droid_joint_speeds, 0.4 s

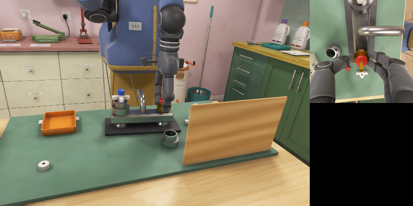R joints 125 19 -126 110 -57 22 5, 709 -47 101, 0 0 -100, -99 13 0, 37, tips 0 -32 176, 15 27 178, -15 27 178. Torso joints 621. Base. Camera 1365 -271 410, -88 26 -41, 25 97 6

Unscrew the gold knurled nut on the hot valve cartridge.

[0.11, -0.08, -0.17, 0.01, 0.19, 0.07, -1.55, 0.86, 0.000, 0.000, 0.000, 0.000, 0.000, 0.000, 0.000, 0.000, 0.000, 0.004, 0.000, 0.000, 0.000]
